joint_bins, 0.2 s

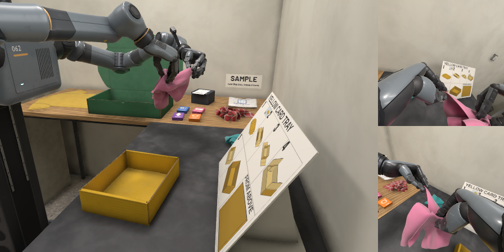R joints 90 58 -76 114 70 -55 84, 594 34 298, -5 38 -92, 99 14 0, 1, tips 15 32 124, 24 49 124, 6 51 126, -13 49 122. L joints 39 57 -21 102 90 -48 52, 664 138 304, -3 -88 -48, -100 3 1, 0, tips 15 -36 125, 24 -51 125, 6 -50 125, -13 -48 121. Torso joints 633. Base. Camera 803 -809 444, -15 92 -35, 99 16 1

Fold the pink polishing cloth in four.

122 127 131 126 126 138 133 0 128 128 128 128 128 128 128 128 128 128 128 128 136 135 127 133 123 118 135 0 128 128 128 128 128 128 128 128 128 128 128 128 128 128 128 128
